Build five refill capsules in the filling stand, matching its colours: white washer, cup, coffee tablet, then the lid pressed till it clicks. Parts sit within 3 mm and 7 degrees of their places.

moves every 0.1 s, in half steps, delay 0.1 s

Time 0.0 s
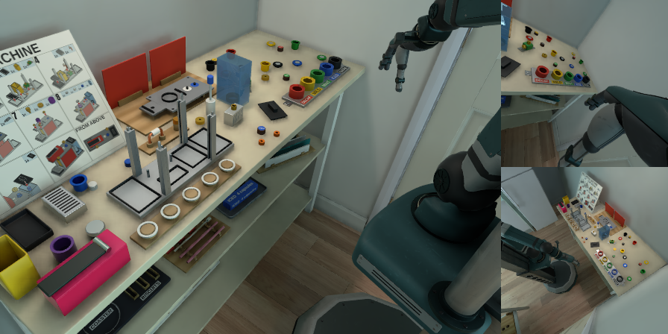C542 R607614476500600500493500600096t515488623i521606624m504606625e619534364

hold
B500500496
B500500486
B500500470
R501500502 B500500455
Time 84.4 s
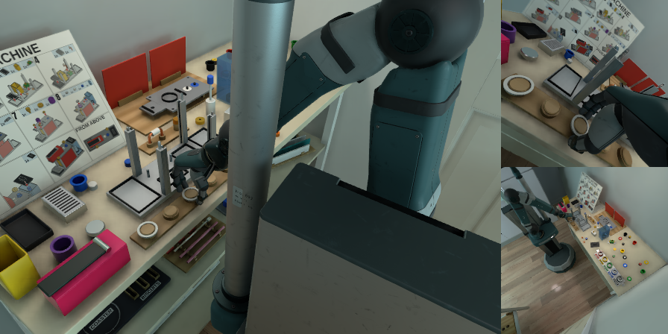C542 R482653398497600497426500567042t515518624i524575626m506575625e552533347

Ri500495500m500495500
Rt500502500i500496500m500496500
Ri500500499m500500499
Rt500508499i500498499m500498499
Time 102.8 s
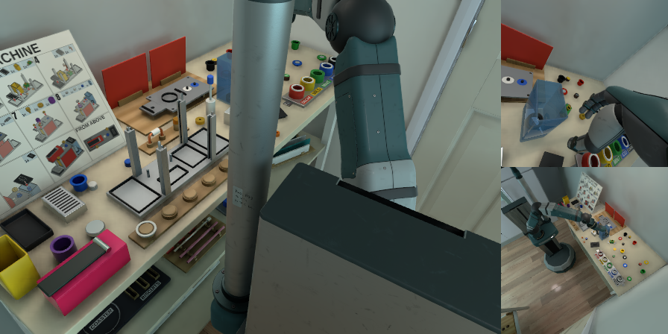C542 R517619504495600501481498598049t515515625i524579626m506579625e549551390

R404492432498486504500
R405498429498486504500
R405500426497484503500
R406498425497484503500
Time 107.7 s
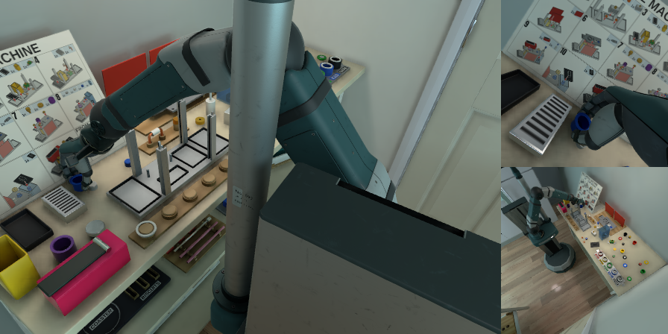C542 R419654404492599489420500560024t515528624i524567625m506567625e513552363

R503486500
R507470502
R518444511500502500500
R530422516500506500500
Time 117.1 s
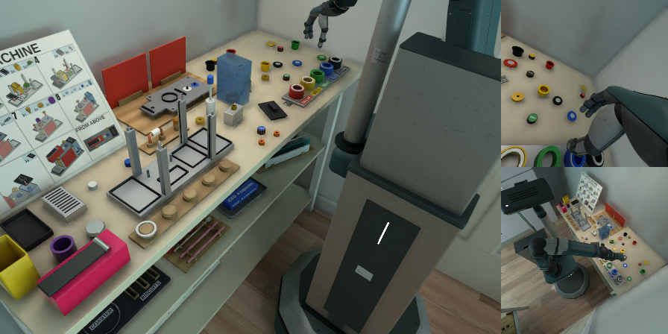C542 R564620553498600499455500589055t515512624i524582625m506582625e621536457

R427426476502478496500
R442444481500484497500
R460462487500490500500
R478482493
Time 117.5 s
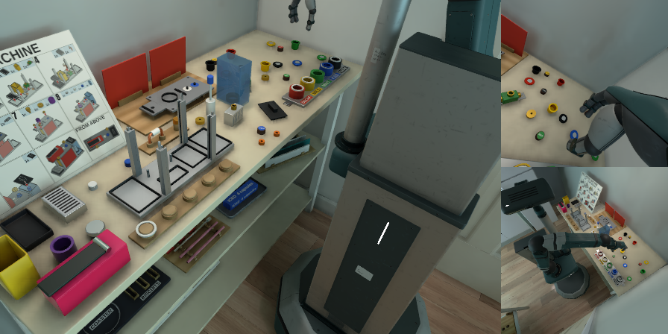C542 R553609550501600500445500583055t515512624i524582625m506582625e619536456

hold
hold
R500500500500500500500
hold
B500500505
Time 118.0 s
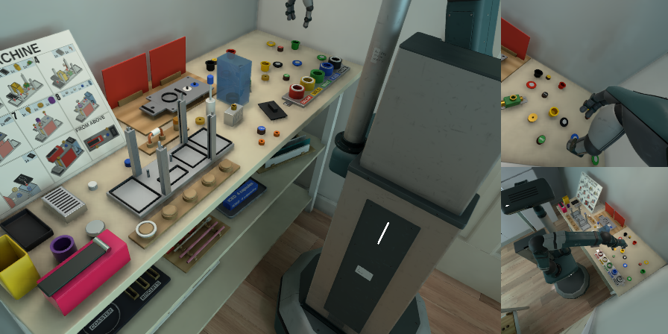C542 R551607550500600500444500583055t515512624i524582625m506582625e619536456

B500500513
B500500524
R499500498 B500500534
R499500498 B500500544
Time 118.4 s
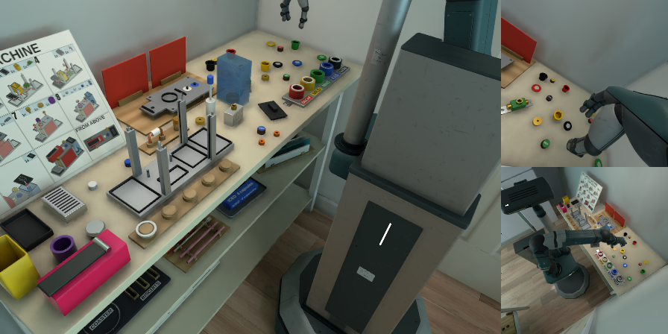C542 R545607546500600500440500580055t515512624i524582625m506582625e618536456

R499500498 B500500552
B500500560
B500500566
R499500498 B500500573
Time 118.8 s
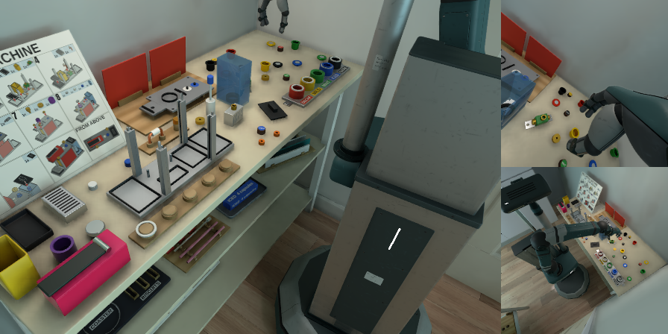C542 R527608533500600500429500570055t515512624i524582625m506582625e613536455

B500500578
B500500582
B500500583
B500500585
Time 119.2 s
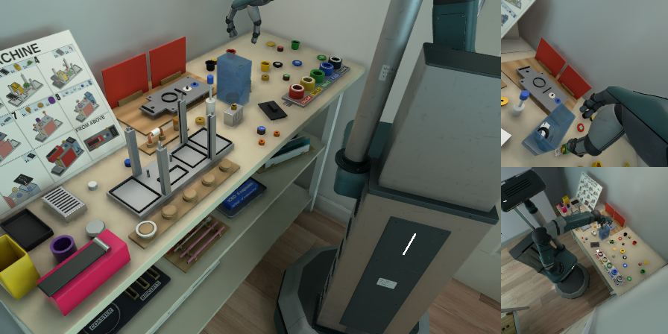C542 R505608508500600500415500552055t515512624i524582625m506582625e607536452

B500500585
B500500584
B500500582
B500500579
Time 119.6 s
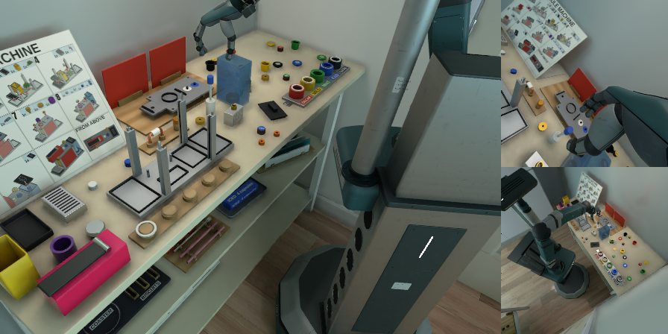C542 R488608477500600500405500530055t515512624i524582625m506582625e600536447

B500500574
B500500568
B500500561
B500500553
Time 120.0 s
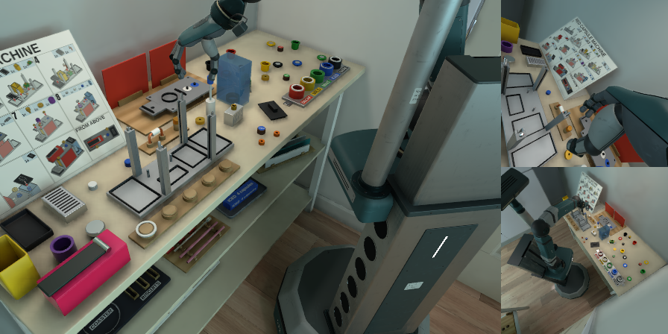C542 R480608445500600500400500508055t515512624i524582625m506582625e595536441

R501498502 B500500544
B500500535
B500500526
R500500500 B500500517
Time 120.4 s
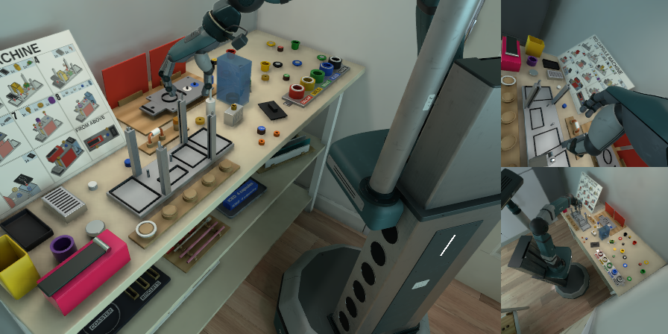C542 R478607430500600500400500497055t515512624i524582625m506582625e594536438

R500500503
hold
R500500500
hold
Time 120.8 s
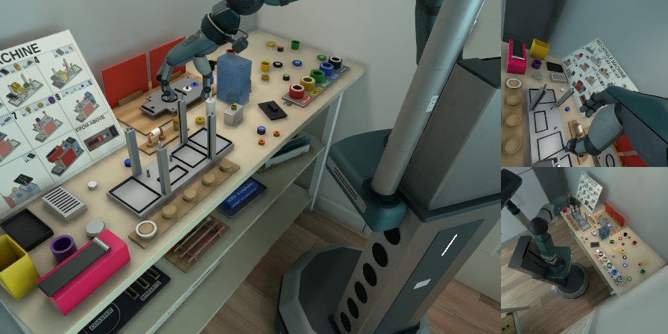C542 R478607428500600500400500496055t515512624i524582625m506582625e593536437

hold
hold
R495502485500498500500
R491506465500494500500
R483510438500488500500
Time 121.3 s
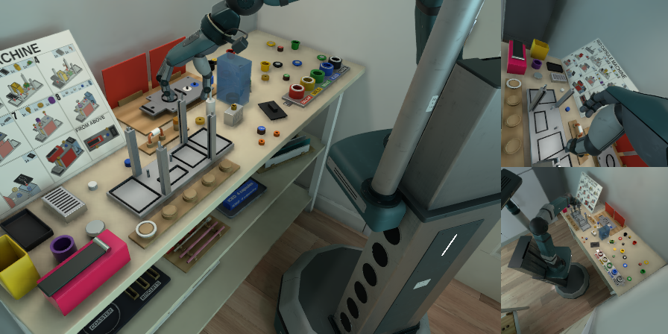C542 R478608428500600500400500495055t515512624i524582625m506582625e593536437

R476514417500484500500
R472518403500482500500
R472522397500482503500
R475536400500482503500
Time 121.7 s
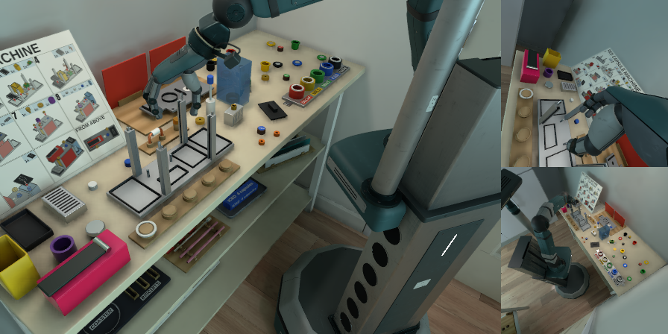C542 R473610413500600500401500485055t515512624i524582625m506582625e587538434

R479552408498484501500
R479568418498488501500
R480578425498490501500
R483582428498490501500
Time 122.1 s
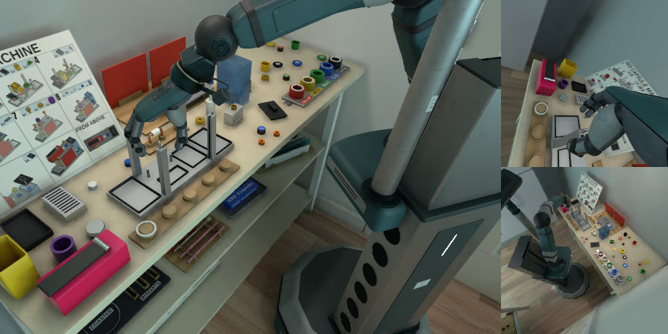C542 R467622392499600500404499473055t515512624i524582625m506582625e575545426

R483584431500490503500
R484580432500490503500
R485574439498492501500
R491558453500494500500
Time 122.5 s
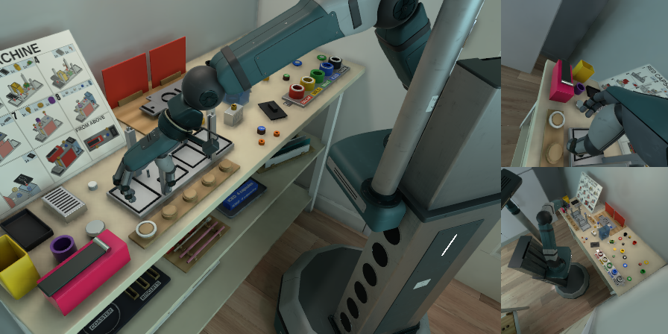C542 R464637380499600500406499467055t515512624i524582625m506582625e568551420

R493538467500496500500
R498518483
hold
R500500500
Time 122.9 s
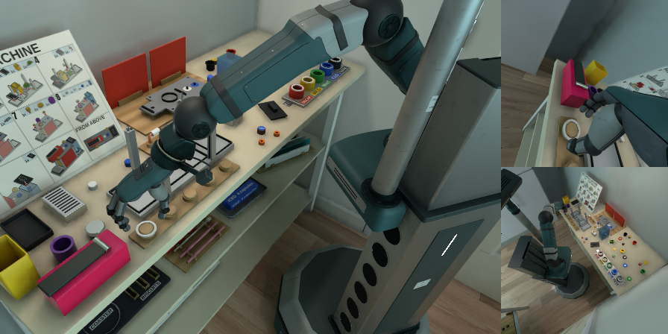C542 R462646373499600500407499464055t515512624i524582625m506582625e563557416

R500498500
R500502500
R503510500
R504520502
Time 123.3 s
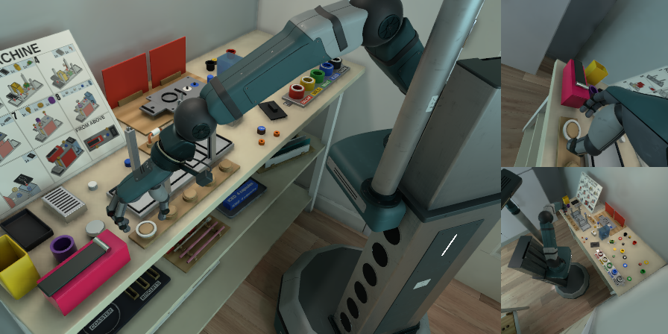C542 R462647373499600499407499464055t515512624i524582625m506582625e562557416

R504526502
R501526502t500501500
R500520500t501506500i500498500m500498500
R500512500t500501500i500499500m500500501
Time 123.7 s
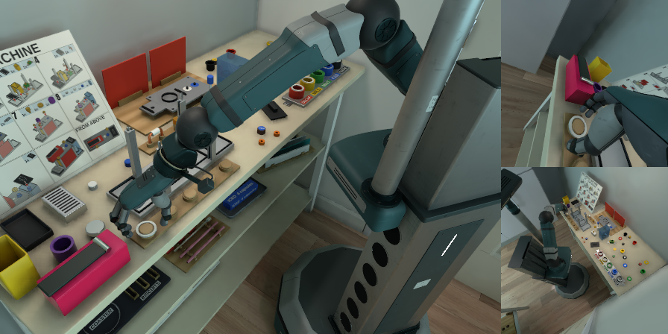C542 R462652373499600499407499464053t515513624i524581625m506582625e561558416

Rt500504500i500498500m500498500
Rt500499500
Rt500504500i500495500m500495500
Rt500504500i500495500m500495500
Ri500495500m500495500
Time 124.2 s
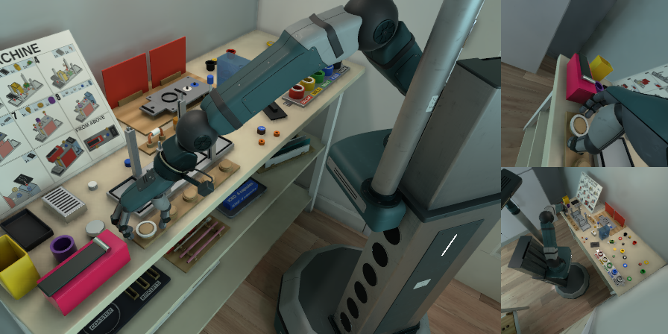C542 R462653373499600499407499464049t515516624i524579625m506579625e561559416

Rt500504500i500495500m500495500
R500500500t500499500i500499500m500499500
Rt500504500i500497500m500498500
Rt500509499i499496499m500496499
Rt501511498i499494499m500495498
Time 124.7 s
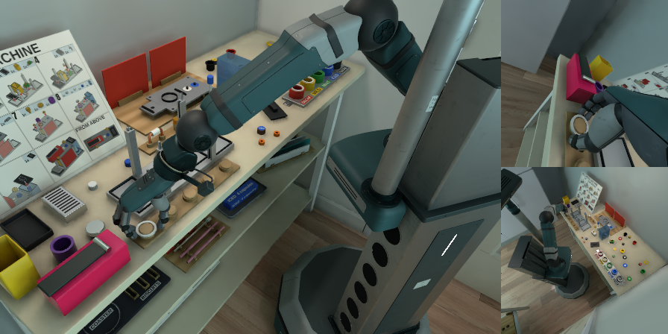C542 R462653373499600499407499464039t515519624i524573626m506574625e561559416

hold
Rt501510498i500494499m500494499
hold
hold
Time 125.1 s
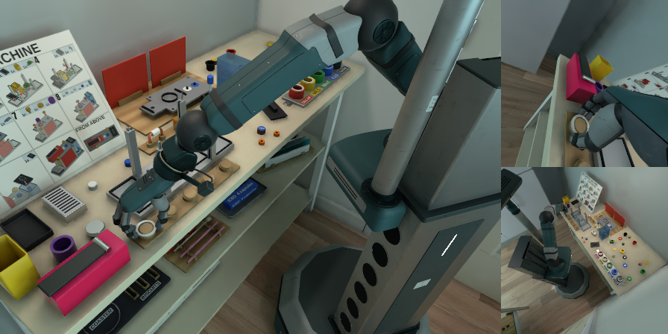C542 R462653373499600499407499464035t515522624i524572625m506572625e561559416

R504486505i499495499
R511468509t500508499m500496499
R525444523t500507499i499497500
R540428537500504500500t500506499
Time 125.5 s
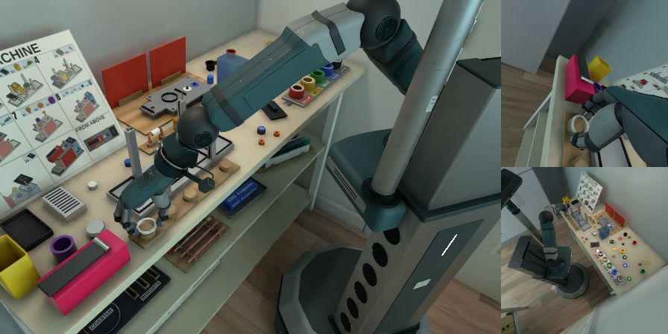C542 R464649374499600499407499464035t515522624i524571625m506572625e564555417

R553422552500506500500t500506499m500497499
R562422560500506500500t500505499i500498499m500498499
R566426565500506500500t500503499
R566430567500508500500t500503500i500499500
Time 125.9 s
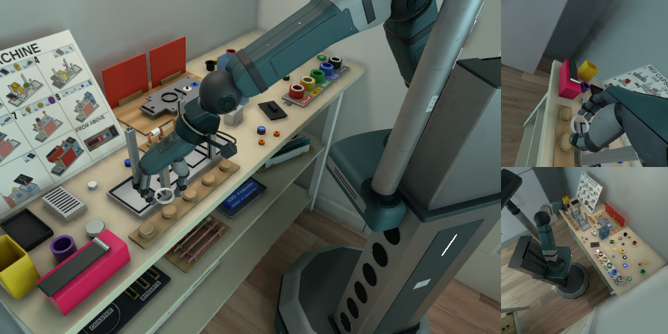C542 R473635383498600499406498467036t515521624i524572626m506572625e576545423

R570450575502510499500t500505500i500498500
R573470582502512499500t500510498i499496499m500496499
R576492588500512497500i499495499
R575504591502514499500t500509498
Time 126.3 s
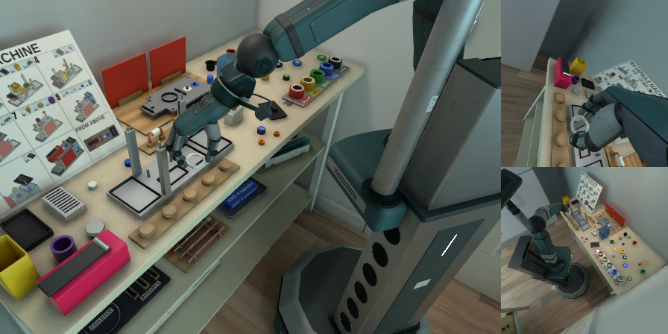C542 R488624398497600499404497473036t515521625i524571625m506572625e593536431

R574512592502516499500t501507499i500496500
R575512594502518499500t501508499m500495499
R574512595500520497500
R571512597502522499500t500508499m500496499
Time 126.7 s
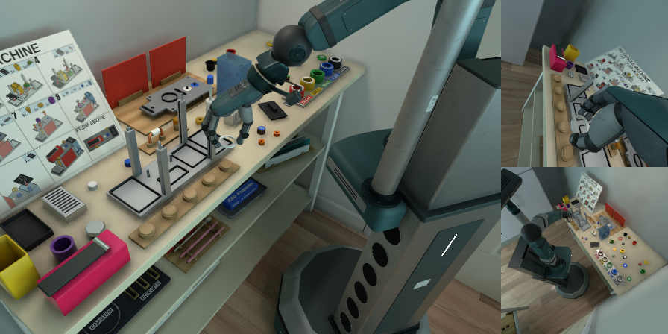C542 R503626415497600499401497484035t515522624i524571626m506572625e610533437

R568514600502524499500t500506499i499497499
R569512602500526497500t500504499i499498499m500497499
R566512601501528492500m500498500
R563512604500530484500t500503500i500499500
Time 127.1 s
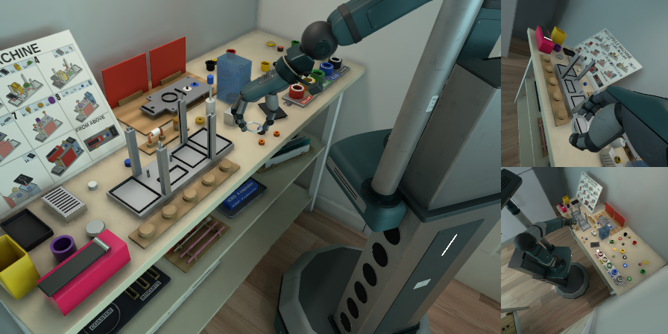C542 R520628437498600499400498503036t515521624i524571625m506572625e628533438

R557512604499532480500t500507499i500497500m500497500
R556512605497532479500t501510499i500496500m500495499
R557512606498534483500t501509499m500496499
R557512609497536487500t501506499i499497499m500497499
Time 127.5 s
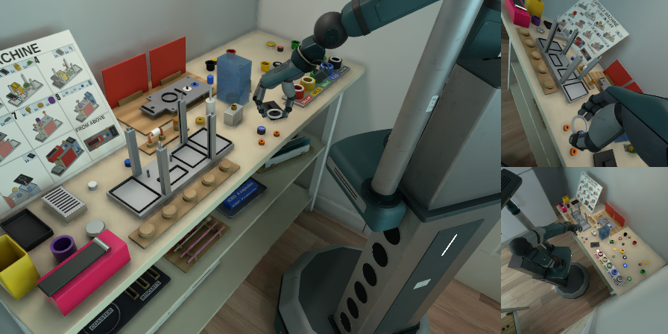C542 R532631456511599496404511525035t515522624i524571626m506572626e631533435

R558512611499538493500t500504499i499498499
R558512611500540497500m500498499
R558512611502540499500t500503500i500499500
R557510612503538500500
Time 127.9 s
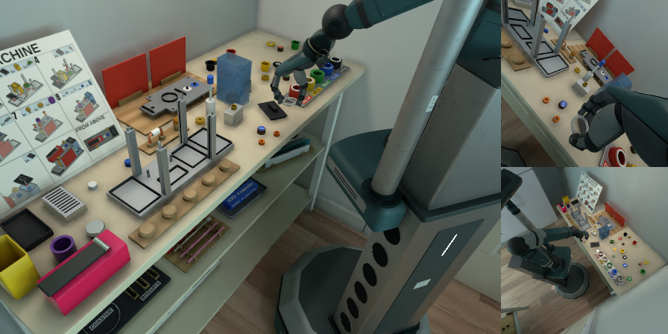C542 R542633473513599492413515547036t515521624i524571625m506572625e631534432

R554510612507538505500t500506499i500498500m500497499
R554512609511536509500
R556512611513536512500t500505499m500498500
R556512611515534511500t500503500
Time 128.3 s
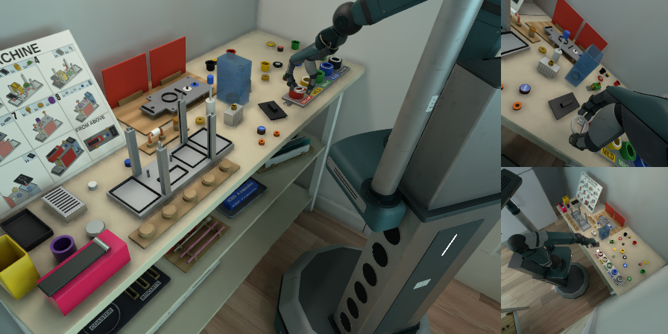C542 R552635494507599492428511568036t515521624i524571626m506572625e627533430

R554512615513532510500
R552512616511532506500i500499500
R551512617508530503500m500499500
R549512616506526500500t500503500
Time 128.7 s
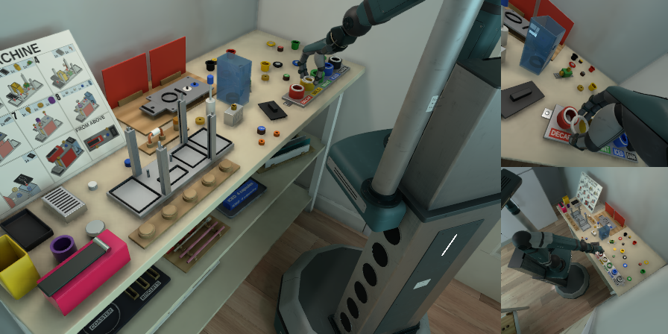C542 R562638515500600499445500584036t515521625i524571626m506572626e621532435

R547514616503524500500t500502499
R541518609502522499500
R533520585502516499500
R523520557503510500500
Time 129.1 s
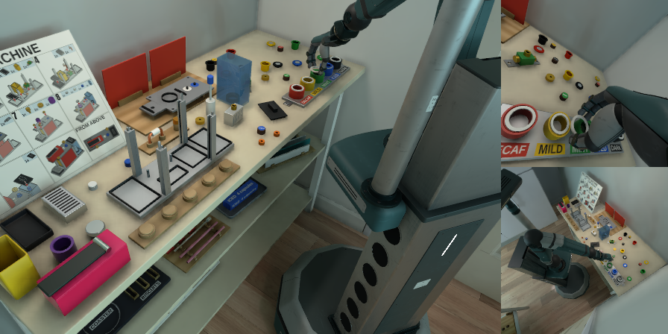C542 R571641540499600501462499592037t515520624i524571626m506572626e612534452

R515512529t500504500m500498499
Rt500506500i499498500m500497499
Ri499497499
R501500502i499498499
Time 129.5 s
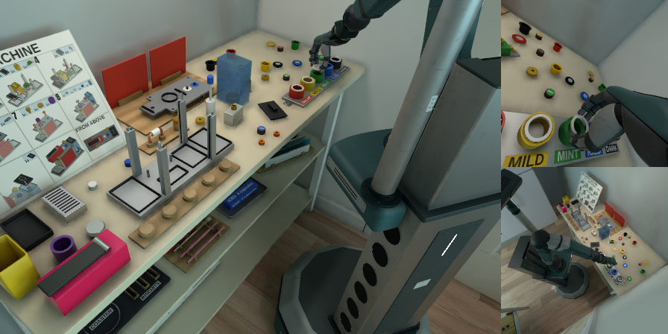C542 R573643545499600502464498593036t515521625i524571626m506572626e612534455

R501502502t500503499m500498499
R501510502i500499500
R501518502
R500518503t501505499
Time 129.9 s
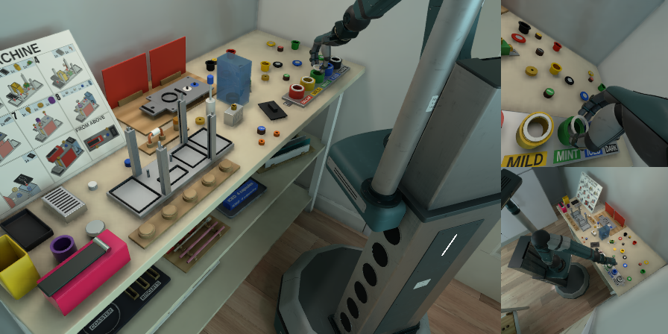C542 R573644545499600502465498593036t515521624i524571625m506572625e611534456

R500512503i500498500
Rt500501500i500499500m500499500
Rt500498500i500501500m500501500
Rt500496500i500503500m500503500
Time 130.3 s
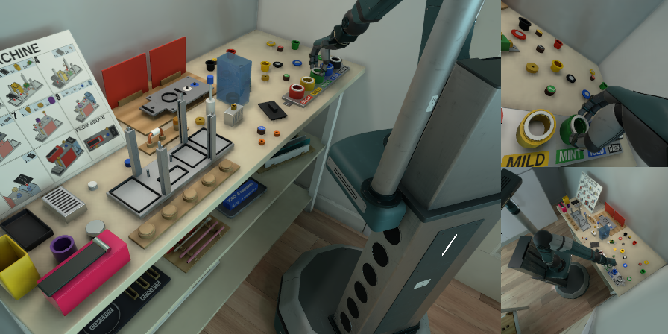C542 R573646545499600502465498593036t516521624i524572626m506572625e611535458

Rt500496500i500504500m500504500
Ri500504500
Rt500499500m500502500
hold
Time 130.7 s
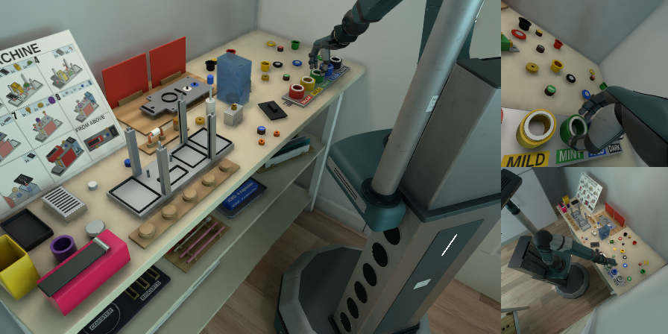C542 R573647545499600502465498593045t515517624i524576626m506576625e611535458

R500498500t500497500i500504500m500504500
R494488502
R485474507500498500500
R460470518500492500500
R435472532500488500500
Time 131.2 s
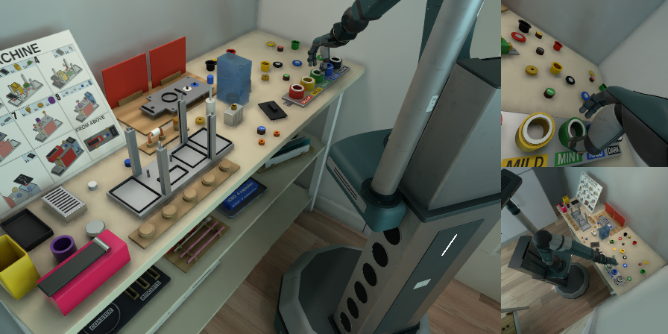C542 R571643546499600502463498593051t515514624i524580626m506580625e610535457

R413484543499486498500
R401494548500486500500
R394500549500486500500
R391500549500486500500
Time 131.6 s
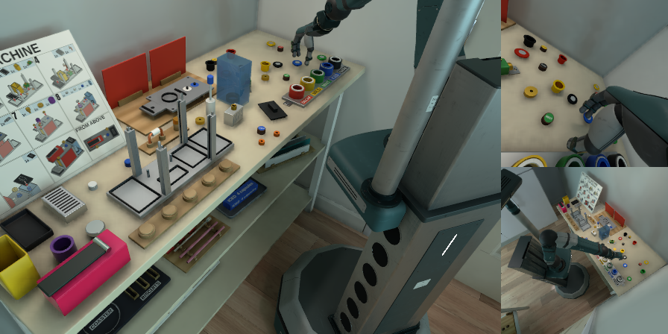C542 R557640554500600501455499589051t515514624i524580626m506580625e605537465

R391500549500486500500
R394500549500488500500
R394500549500490500500
R394500549501490502500
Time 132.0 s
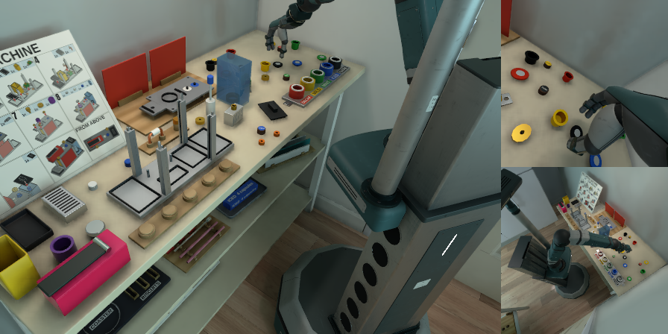C542 R533640566500600500446500584051t515514624i524580626m506580625e591548479

R394500549501490502500
R396502547501492502500
R397510546500492500500
R406518544501492502500
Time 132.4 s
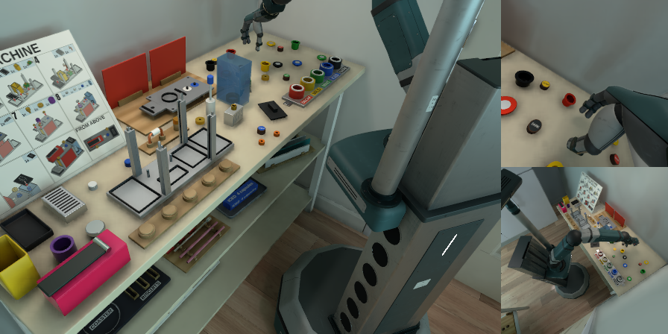C542 R511641577500600500441500580051t515514624i524580626m506580625e579562490

R429524534
R457522521501498502500
R479514510
hold
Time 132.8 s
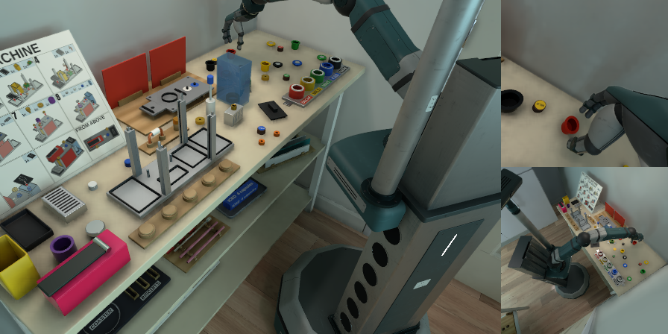C542 R499645583500600500438501578051t515514624i524580626m506580625e573573495

hold
hold
R497514500
R497530500
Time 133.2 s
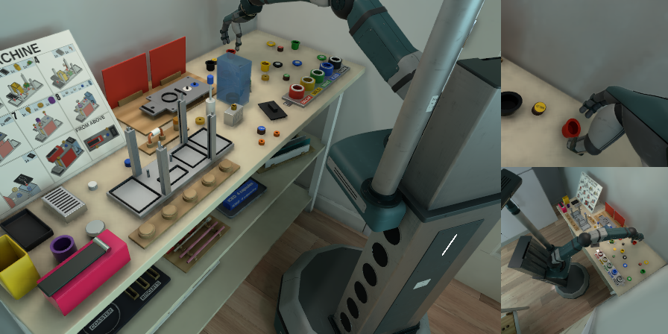C542 R498645583500600500438500578051t515514624i524580626m506580625e573573495

R497538500
R500536500t500502500i500499500
R500526500t500506500i500497500m500498500
R500514500t500501500i500499500m501500500
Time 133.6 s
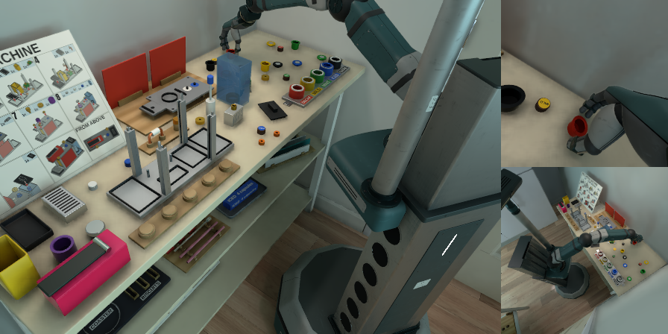C542 R498652583500600500438500578051t515514624i524580626m506580625e572575496

Rt500504500i500498500m500498500
Rt500499500
Rt500505500i500493500m500494500
Rt500511500i500487500m500488500
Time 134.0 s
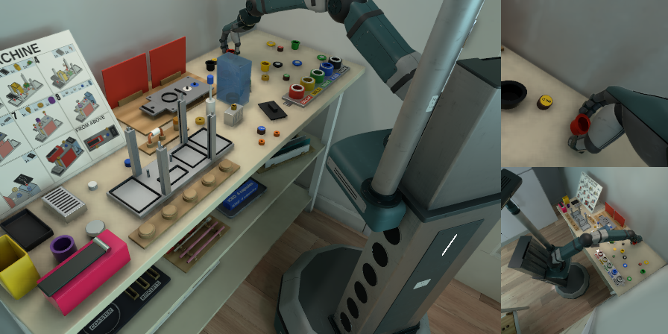C542 R498654583500600500438500578046t515518624i524578626m506579625e571576497

Rm500488500
Rt500504500m500495500
Rt500503500m500495500
Rt500502499i499497499m500499499
